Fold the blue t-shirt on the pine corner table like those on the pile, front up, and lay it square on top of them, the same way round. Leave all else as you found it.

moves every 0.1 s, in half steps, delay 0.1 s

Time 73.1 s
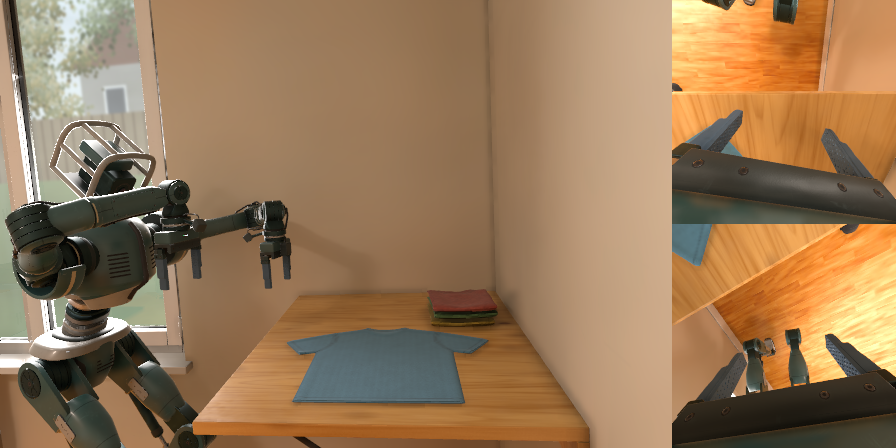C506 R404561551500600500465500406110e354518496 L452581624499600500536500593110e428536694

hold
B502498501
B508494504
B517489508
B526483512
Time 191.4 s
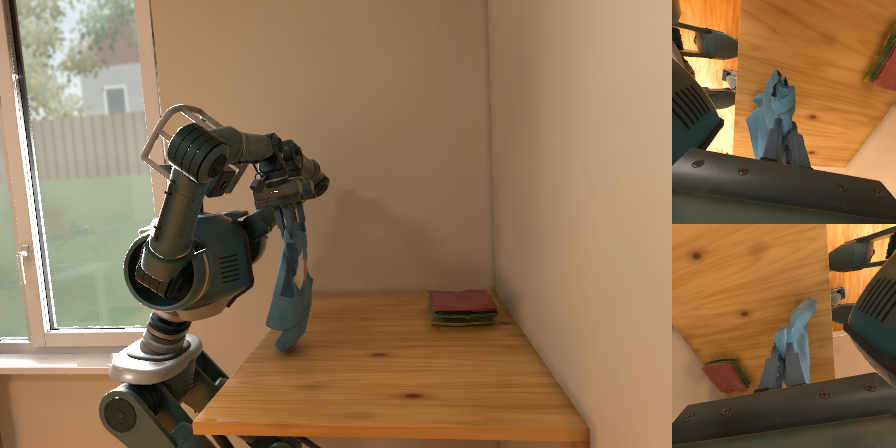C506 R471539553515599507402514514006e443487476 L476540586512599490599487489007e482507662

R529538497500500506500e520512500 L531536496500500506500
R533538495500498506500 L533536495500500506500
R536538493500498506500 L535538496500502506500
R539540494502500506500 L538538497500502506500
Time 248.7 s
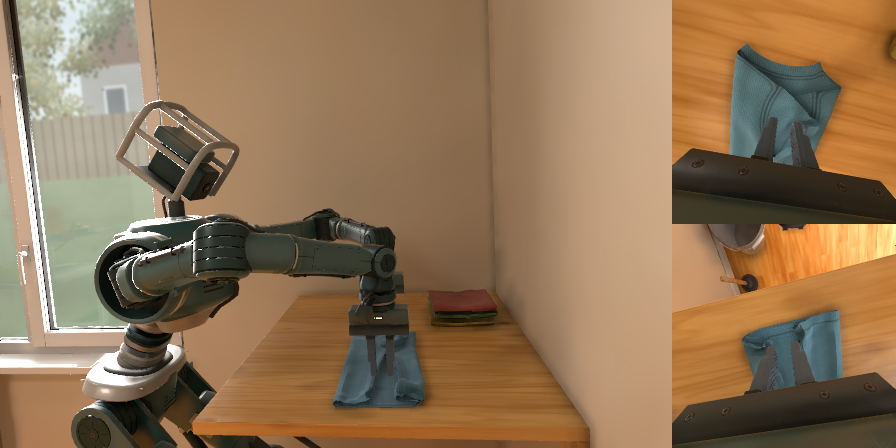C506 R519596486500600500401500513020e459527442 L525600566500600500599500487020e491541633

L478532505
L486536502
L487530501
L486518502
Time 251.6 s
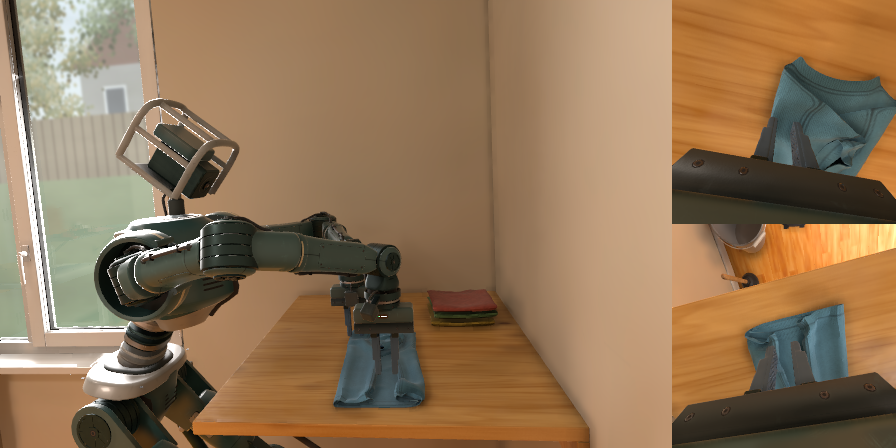C506 R522596488500600500401500513020e461526444 L507605569500600500599500487020e488543641

R528504521 L499466498
R527506519 L500474500502504499500
R525508518 L500482500503508501500
R525510518 L500488500501514502500
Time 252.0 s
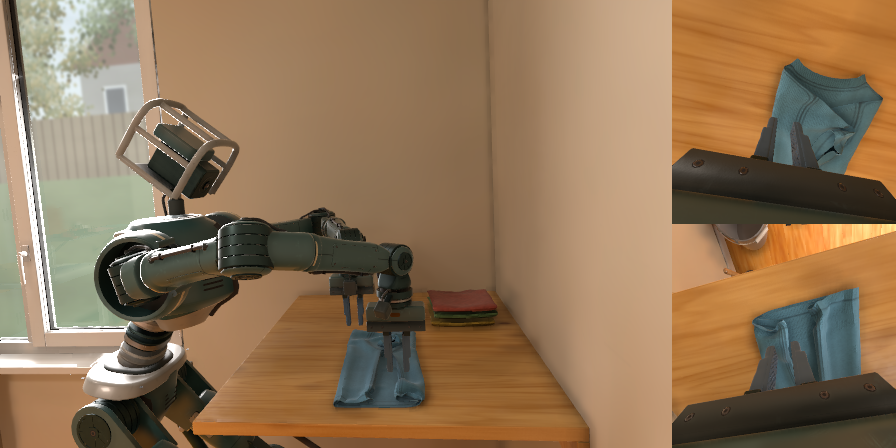C506 R528597492500600500401500513020e466528450 L507599569500600500599500485020e488540642

R524514516 L504490498500516500500
R523520514 L506492500500518500500
R522528510 L507492497500520500500
R516534508 L507494497500520500500
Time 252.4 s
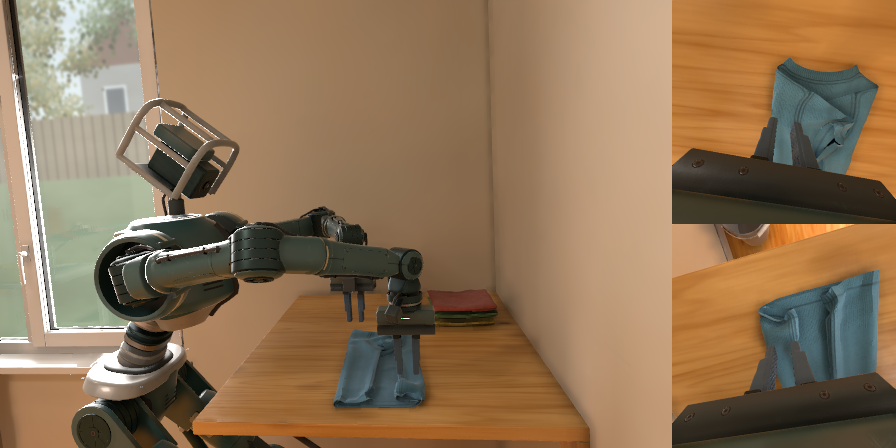C506 R533601495500600500401500513020e470531456 L508596569500600500596500473020e488539641

R508536492 L509494496500520500500
R501530476 L512492497500520500500
R495518463 L514494496500520500500
R494508459 L516494496500520500500
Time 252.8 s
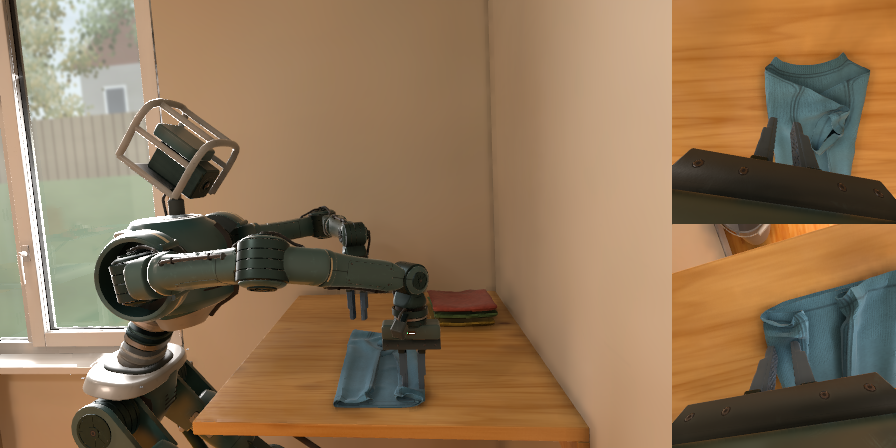C506 R534607493500600500401500513020e471535457 L510595568500600500591500459020e488539640

R494504455 L517496495500520500500
R495502452 L519496494500520500500e504494490
R493500453 L521498493500518500500e505494487
R495500457 L522496495500518500500e505496487
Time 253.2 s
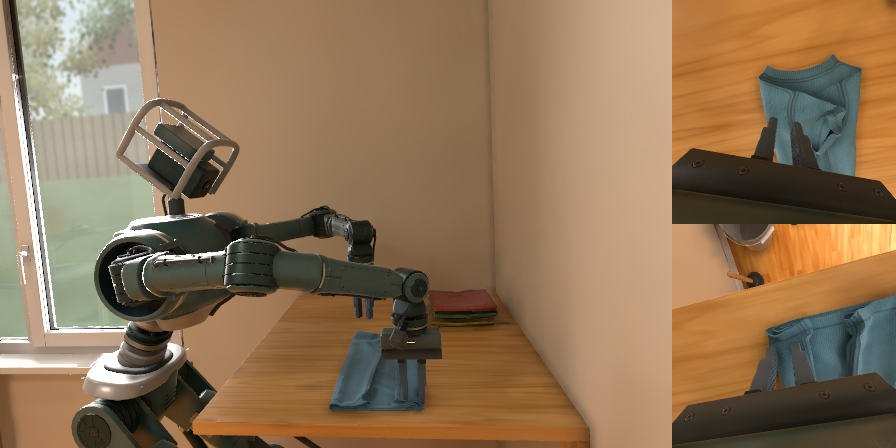C506 R533608483500600500401500513020e468535451 L514594567500600500584500446020e489538638

R494500466 L522498495500518500500
R495498474 L524498494500516500500
R494492481 L524500494502516499500
R496484486 L522498495501514497500
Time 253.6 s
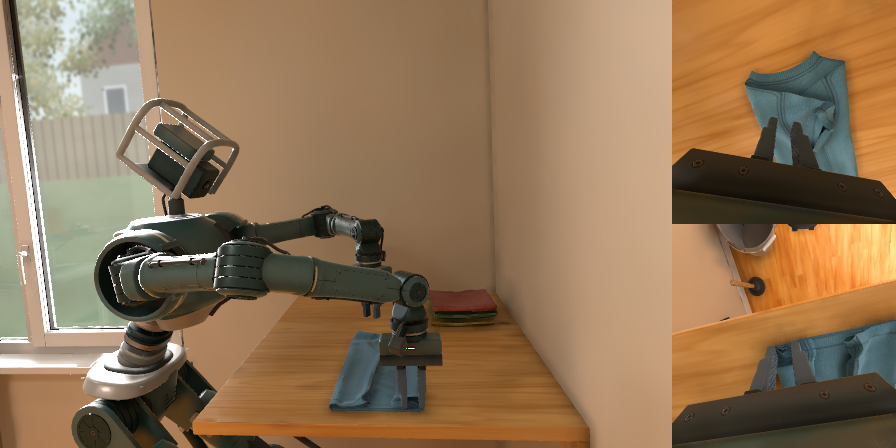C506 R532608476500600500401500513020e465535447 L519594566499600500577501436020e490538635

R496474491 L519500494499514498500
R497466493 L519500494500512500500
R498464496 L517500495500510500500
R499466498 L516498496500508500500
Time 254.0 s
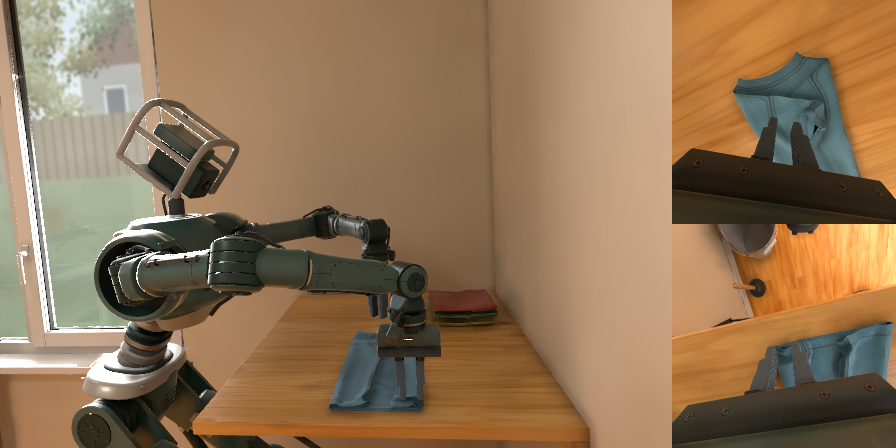C506 R531601474500600500401500513020e463532445 L524594564500600501569500428020e492538632

R497478499 L510500498500506500500
hold
R500500500
hold
hold
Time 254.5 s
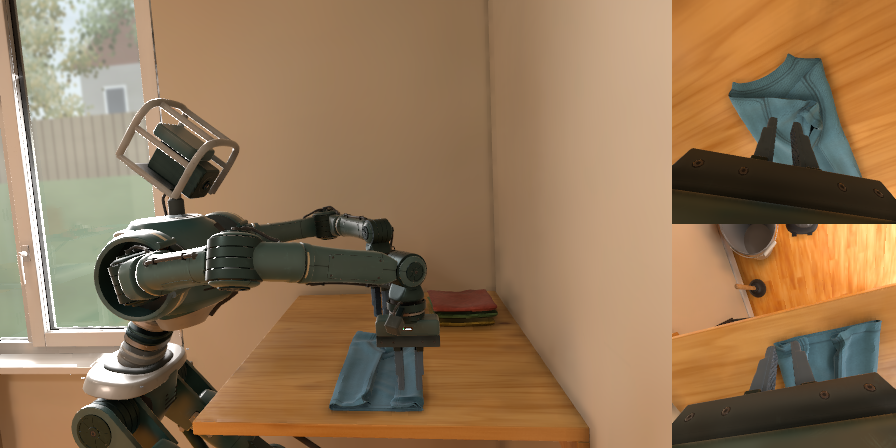C506 R531598474500600500401500513020e462531445 L525594564500600500567500426020e492539631

B501505500
B503513500
B506521500
B507527500
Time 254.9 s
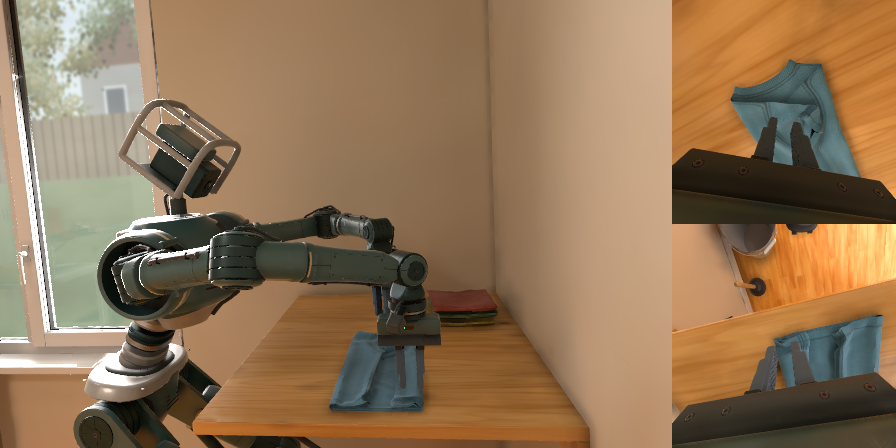C506 R532598477500600500401500513020e463531447 L526593567500600501567500426020e493539634

B508530500
B508529500
B507525500
B505518499
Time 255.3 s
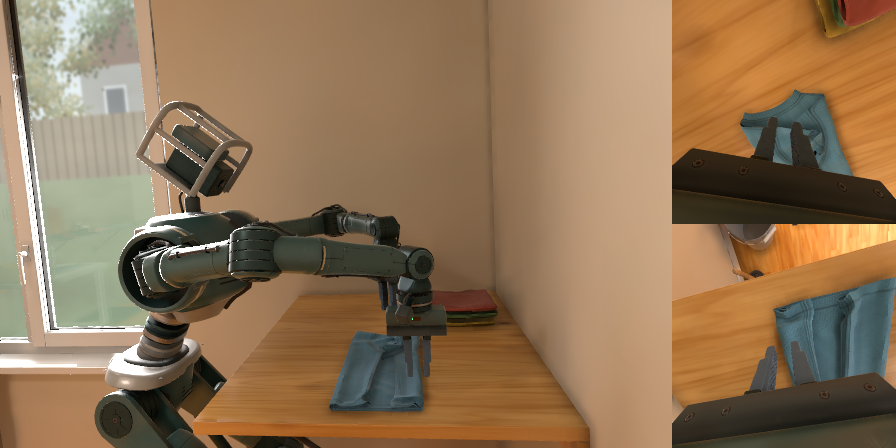C506 R538598490500600500401500513020e469531461 L532594580500600500567500426020e499539647

B502509499
hold
hold
hold
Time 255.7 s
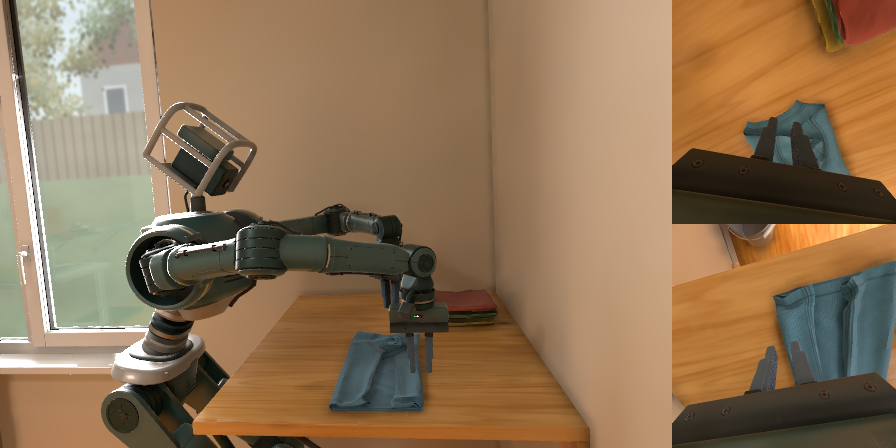C506 R538598492500600500401500513020e470531463 L533593582500600500567500426020e499539649

hold
R499500503500498500522 L500500500500500500524
R488496512500492500500 L504500498500504500500
R476490525500486500500 L510500498498508501500
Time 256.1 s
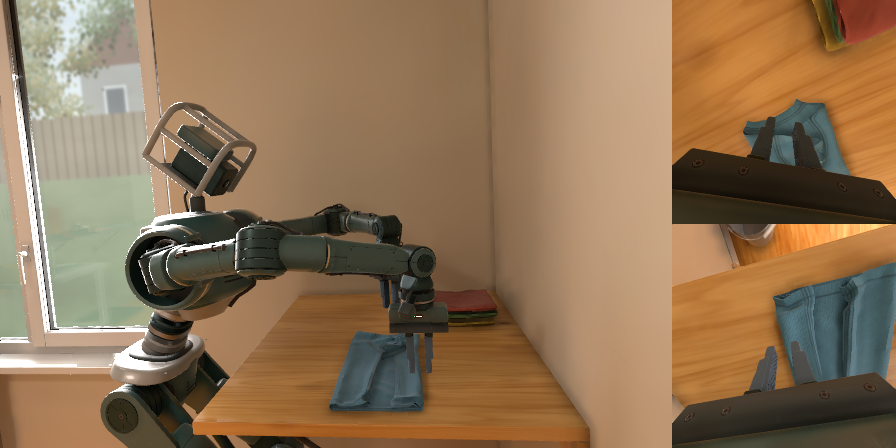C506 R538598492500600500401500512025e470531463 L533594582500600500567500426030e499539649

R468488533498480501500 L513500499497512499500
R465490536498478501500 L513500499497512499500
R463490542499476503500 L514500498497512499500
R465488545501474502500 L514500496497514499500
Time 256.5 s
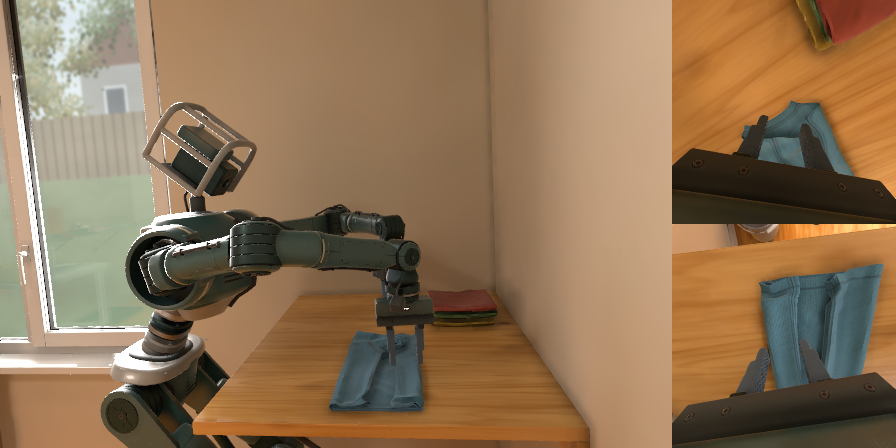C506 R531596499500600499400500497042e468529461 L535594582500600499561499421044e500539649

R464490550499472503500 L514502496497516499500
R463492552498472501500 L514502496496516500500
R465492556498470501500 L516500496496516500500
R467492560499470503500 L516500496497516499500
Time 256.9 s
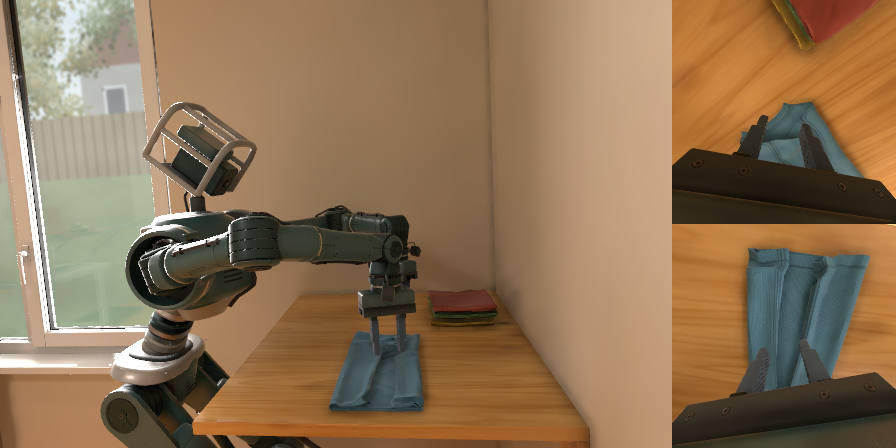C506 R523594510500600497403499477042e468527462 L538594581500600496551496414044e500540648

R467492562499468503500 L515502494497518499500
R468494563499466503500e515486526 L513502495496518500500
R471496564499466503500 L514502496496518500500
R474498567499466503500 L514502496496518500500
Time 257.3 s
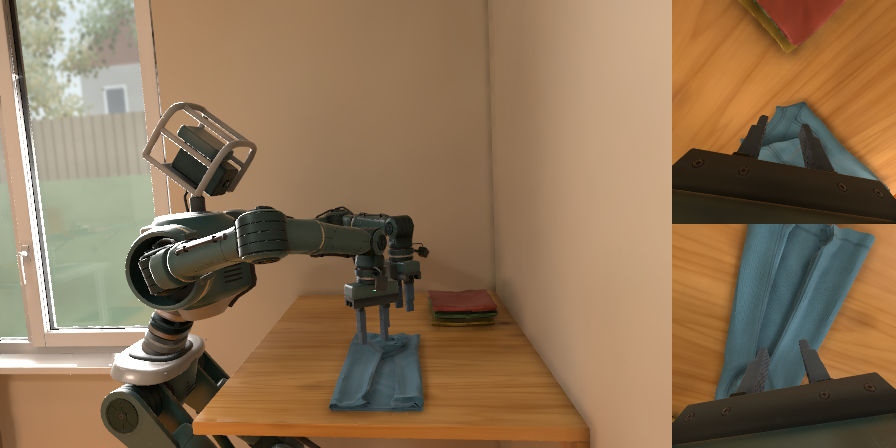C506 R516593523499600496411497454042e470525466 L541594580500600493540494408044e501541647

R479498568500466500500 L513502495496518500500
R481498569498466501500 L511502495497520499500
R485500567496466502500 L509502496497520499500
R487502568497466503500 L509504496496518500500
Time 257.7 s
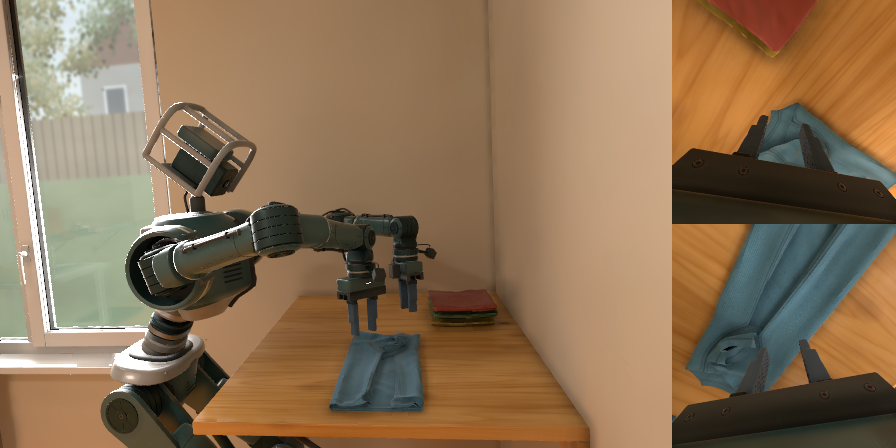C506 R512592537499600494426496433042e475524474 L544594579499600491526491404044e501542646

R490506569494466502500 L508506494496518500500
R493508572494468502500 L508506494497518497500
R497508571494468502500e524500572 L507508495497518497500
R499510570494470502500 L507510495497516497500
